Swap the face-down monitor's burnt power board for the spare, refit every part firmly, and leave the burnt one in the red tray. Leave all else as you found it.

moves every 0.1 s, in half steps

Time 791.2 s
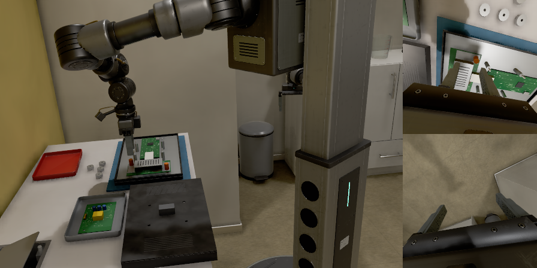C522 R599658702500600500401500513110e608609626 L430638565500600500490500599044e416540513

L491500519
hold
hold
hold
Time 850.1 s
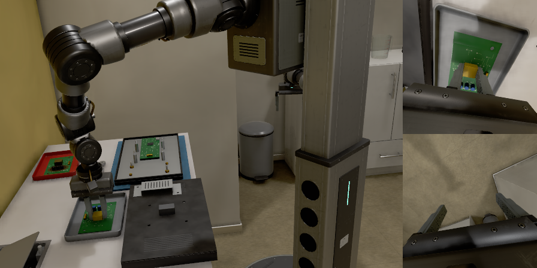C522 R595658704500600500401500511110e606609628 L415659495500600500401500490027e428536465

L500486500
L500464500
L502436503500512500500
L505414513500532500500
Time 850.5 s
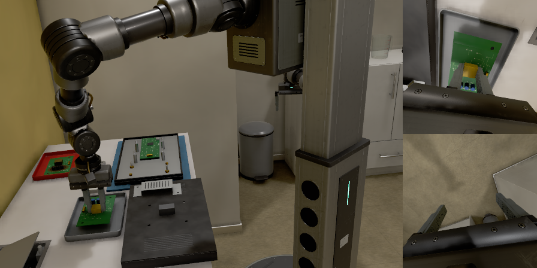C522 R595658704500600500401500511110e606609628 L416651496500600500400500495027e429533462

L515412533500550500500
L527428561500556500500
L537456587500558500500
L540480604500560500500
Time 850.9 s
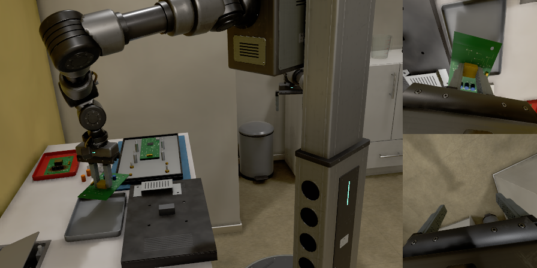C522 R595658704500600500401500511110e606609628 L421638508500600500405500531027e430529460

L543496609500560500500e462530573
L545500608499558498500
L545500608500558500500
L544498606500558500500
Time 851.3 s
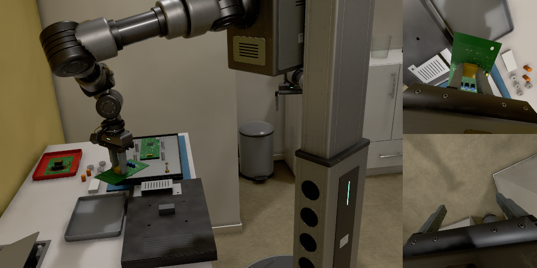C522 R595658704500600500401500511110e606609628 L429638529500600500425500566027e422535476

L546500605500558500500
L544500606502558499500
L545500604502558499500e484522614
L541498597500558500500
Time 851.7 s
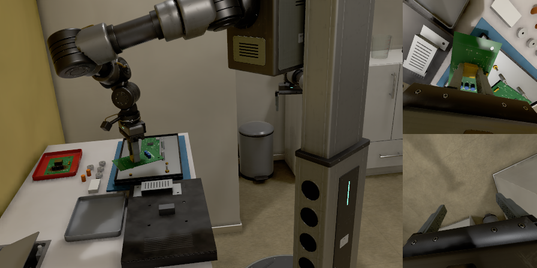C522 R595658704500600500401500511110e606609628 L437638549500600500456500590027e418541496

L533498580500556500500
L528500563500556500500
L517500541500546500500
L509500520500526500500
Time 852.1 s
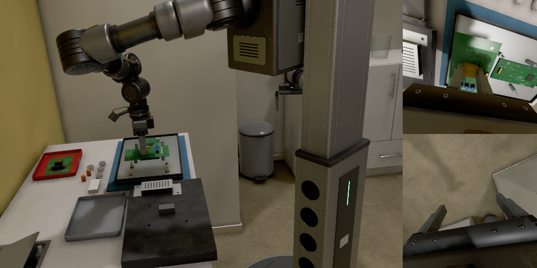C522 R595658704500600500401500511110e606609628 L442638561500600500488500599027e417543512

hold
hold
hold
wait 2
L501498497
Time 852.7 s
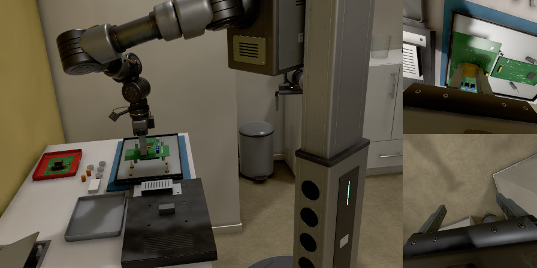C522 R595658704500600500401500511110e606609628 L442638561500600500489500599027e417543512

hold
hold
hold
L500516500
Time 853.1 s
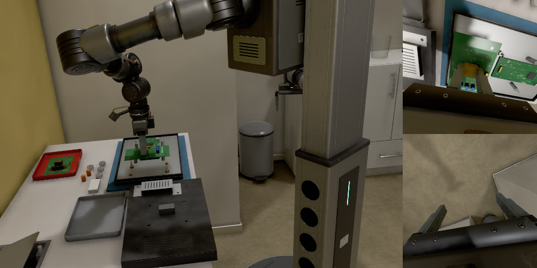C522 R595658704500600500401500511110e606609628 L442638561500600500489500599027e417543512

L500530500500502500500
L500538500
L498534501
L500526500
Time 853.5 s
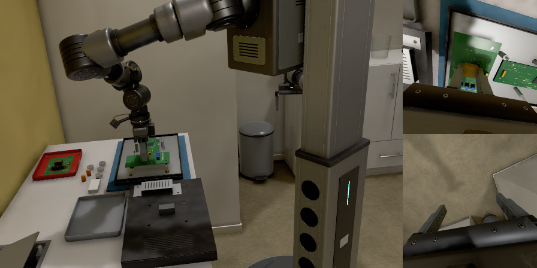C522 R595658704500600500401500511110e606609628 L442645561500600500490500599027e418546513

L500518500
L502510499
L500504500
hold
hold
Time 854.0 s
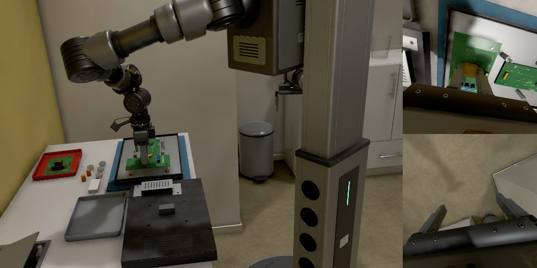C522 R595658704500600500401500511110e606609628 L442647560500600500490500599027e418548513

L500502500
L500506500
L500510500
L500510500
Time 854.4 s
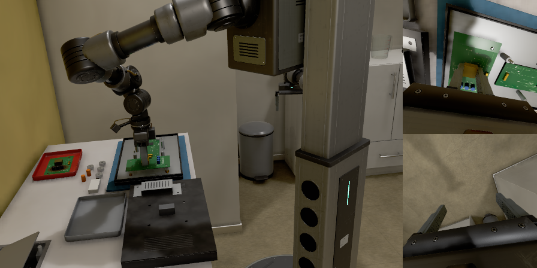C522 R595658704500600500401500511110e606609628 L442648561500600500490500599027e418549513

L500512500
L500512500
L500512500
L500510500
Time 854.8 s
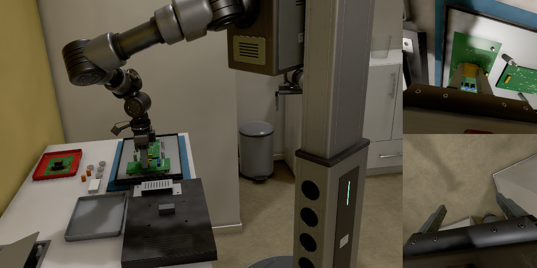C522 R595658704500600500401500511110e606609628 L442651561500600500490500599027e419550513

L500510500
L500510500
L500510500
L500512500
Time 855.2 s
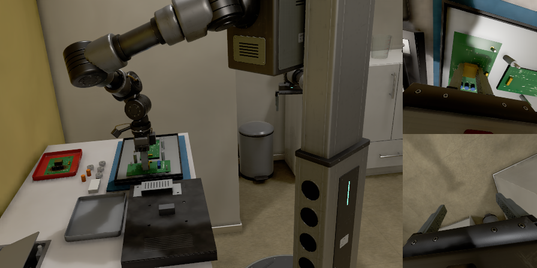C522 R595658704500600500401500511110e606609628 L442653561500600500490500599027e419551513

L500510500
L500498500
hold
hold
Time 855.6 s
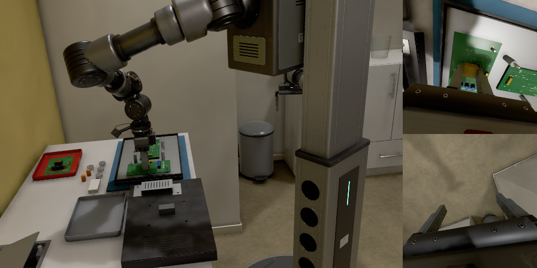C522 R595658704500600500401500511110e606609628 L442653561500600500490500599027e419551513

hold
hold
hold
L500500500500500500519
hold
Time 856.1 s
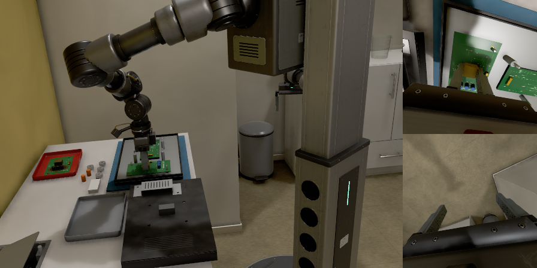C522 R595658704500600500401500511110e606609628 L442653561500600500490500599027e419551513

hold
L502500499
hold
hold
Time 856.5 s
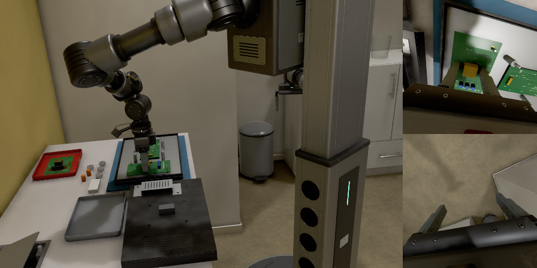C522 R595658704500600500401500511110e606609628 L442653561500600500490500599046e419551513

L500490500500502500500
L500466500500506500500
L488442495500520500500
L467428487500546500500
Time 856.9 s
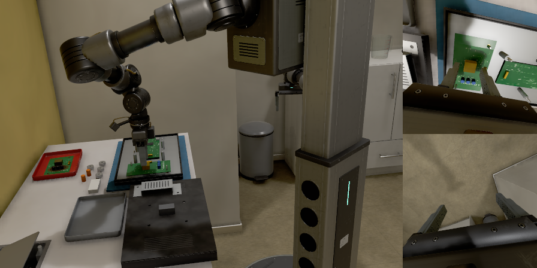C522 R595658704500600500401500511110e606609628 L441645560500600500499500600046e418548512

L439436475500566500500
L412460466500574500500
L397484459500576500500
L390496456500576500500
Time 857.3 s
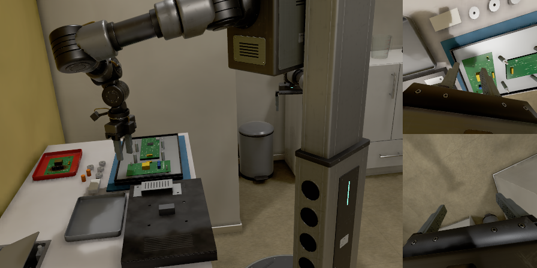C522 R595658704500600500401500511110e606609628 L424638553500600500546500589046e416539503

L390502456500576500500e499474463
L391510457501576502500e498478478
L404528464501576502500e500496493
L428552473501576502500e501512509
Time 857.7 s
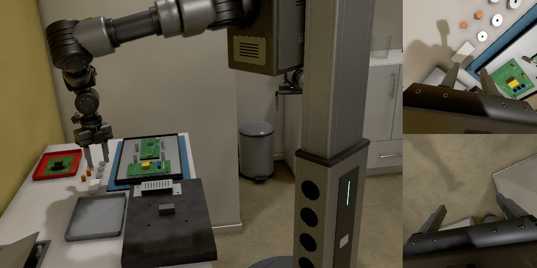C522 R595658704500600500401500511110e606609628 L404642546500600500583500555046e416536497

L458566483500576500500e503528521
L479564492501576502500e502528527
L495546499501564502500
L500524500499538503500
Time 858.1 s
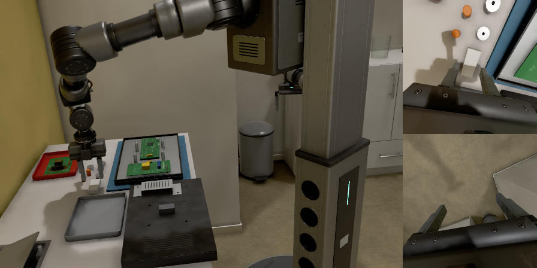C522 R595658704500600500401500511110e606609628 L400653544500600501599500513046e417540502

hold
hold
hold
L500518500
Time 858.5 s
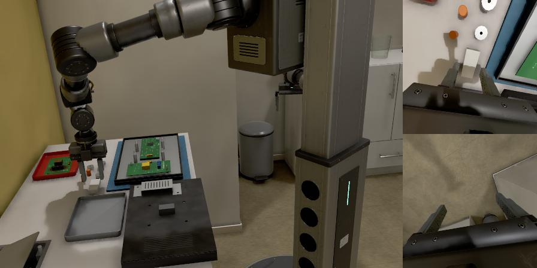C522 R595658704500600500401500511110e606609628 L400653544499600500599501510046e417540503

L500536500
L502544499
L501534502
L503520501
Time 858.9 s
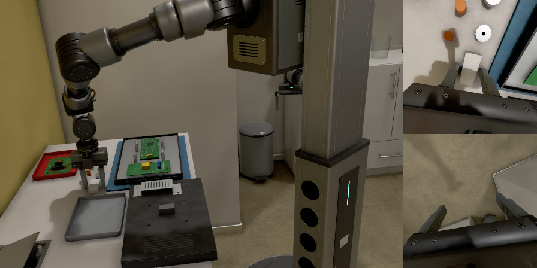C522 R595658704500600500401500511110e606609628 L400660544500600500599500511046e418545505

L500506500
hold
hold
hold
L500500500500500500460
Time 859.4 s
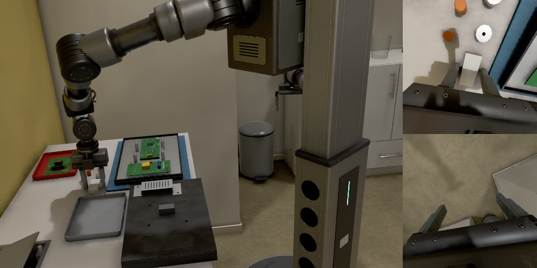C522 R595658704500600500401500511110e606609628 L400661544499600500599501511046e418546506

L500500500500500500460
L500500500500500500460
L500500500500500500468
L500496500
